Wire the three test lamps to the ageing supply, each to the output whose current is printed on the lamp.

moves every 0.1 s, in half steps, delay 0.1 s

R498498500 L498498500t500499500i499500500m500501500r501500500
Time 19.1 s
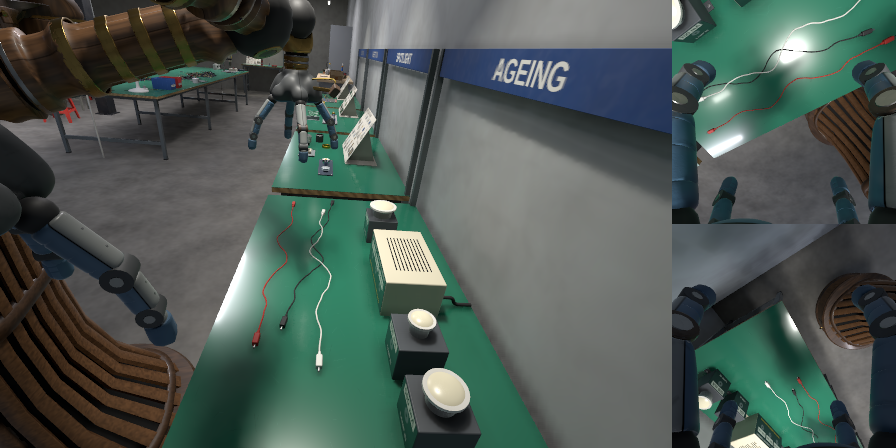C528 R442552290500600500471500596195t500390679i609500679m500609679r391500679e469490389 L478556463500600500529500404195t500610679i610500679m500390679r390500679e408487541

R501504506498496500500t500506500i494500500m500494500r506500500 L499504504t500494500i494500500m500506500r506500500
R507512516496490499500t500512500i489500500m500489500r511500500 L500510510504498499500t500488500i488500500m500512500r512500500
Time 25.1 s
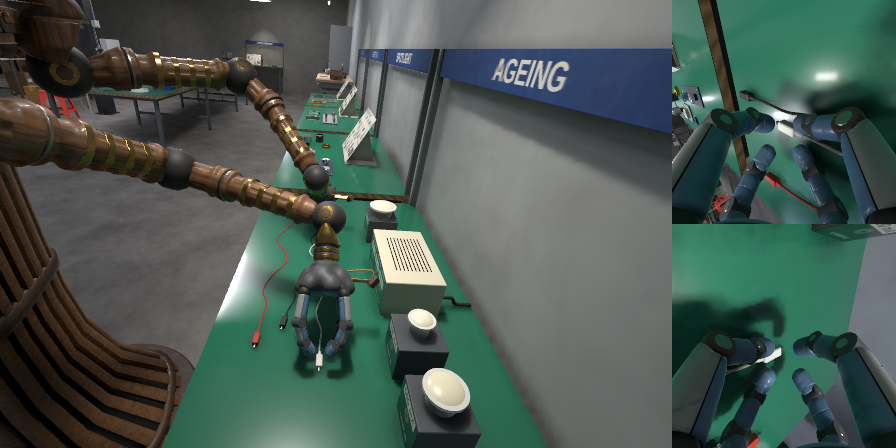C528 R503637364500570429429450450038t500471679i529500679m500529679r471500679e403574443 L499638536509571570564550441037t500528679i528500679m500471678r471500678e423524532

R499512496 L499500514
R499506498t500502500i498500500m500498500r502500500 L501502504t500498500i498500500m500502500r502500500
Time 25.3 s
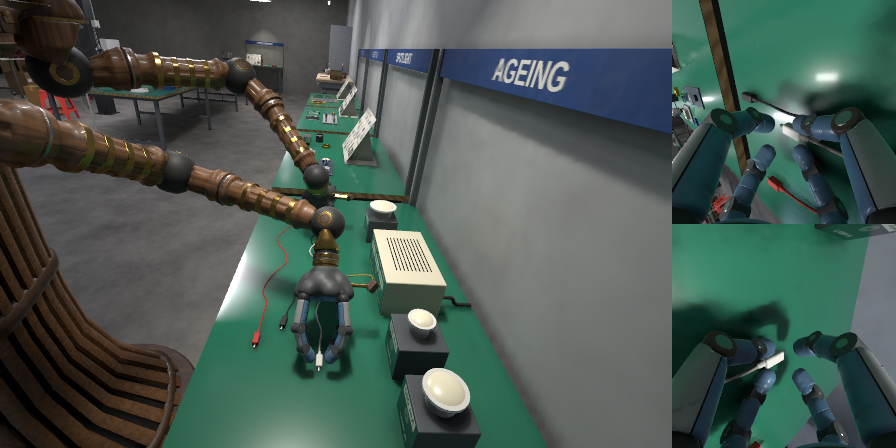C528 R504638364501570429429450450036t500473678i529500679m500529679r472500678e403574442 L499638538509571570564550441037t500528678i528500679m500471678r471500678e423524533

Rt500507500i492500500m500492500r507500500 L502504499t500492500i492500500m500507500r507500500
R499506498t500510501i488500500m500488500r511499501 L502504499t500489500i489500500m500511500r511500500
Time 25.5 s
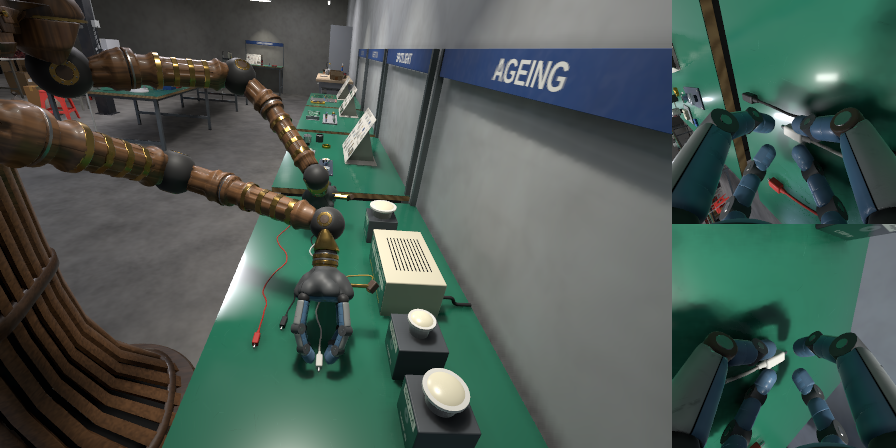C528 R503639364501570429429450450031t500476678i527500679m500527679r474501678e403575442 L499639538509571570564550441031t500524678i526500679m500473679r474499678e423524533

Rt500505501i494500500m500494500r505499501 L500502498t500494501i489500500m500511500r510501501
Rt500506496i488500493m500488493r511499494 Lt500493495i487500493m500512493r512501493
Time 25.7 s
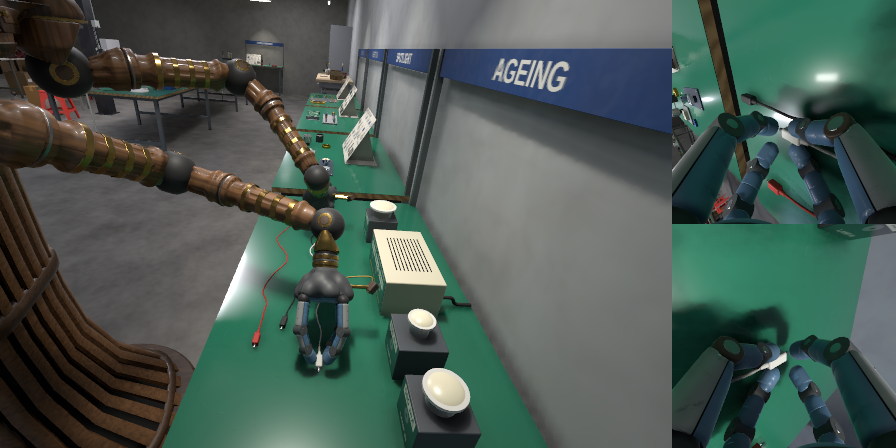C528 R504639364501570429429450450019t500481679i520500679m500520679r479502680e403575442 L499639538509571570564550441019t500519679i519500679m500480679r479498680e423524533

Rt500514489i478500484m500478484r524497483 Lt500486490i479500485m500521485r523502484
Rt500518487i474500481m500474481r529497479 Lt500483488i479500483m500521484r525503481
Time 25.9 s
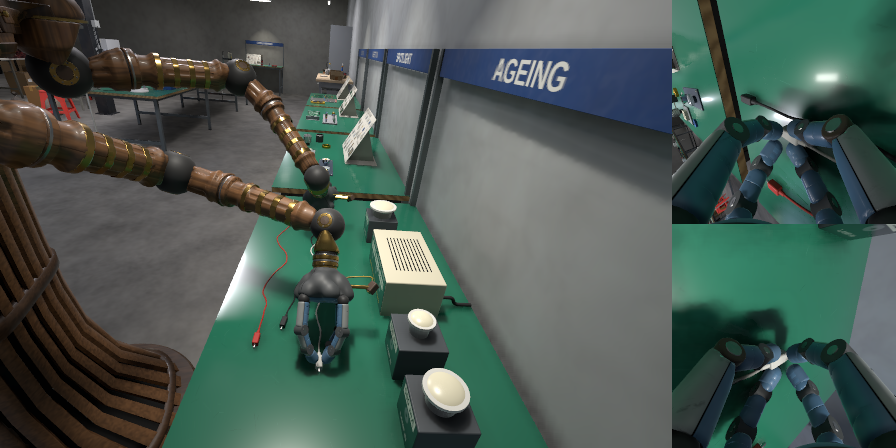C528 R504639364501570429429450450009t500483676i511500673m500511673r482505676e403575442 L499639538509571570564550441009t500517677i510501673m499489673r483495676e423524533

Rt500511493i489500492m500489492r518493488 Lt500491495i493499495m501507495r513507492
Ri493502496m502491495r516491490 Lt500490494i494498496m501507495r513508492
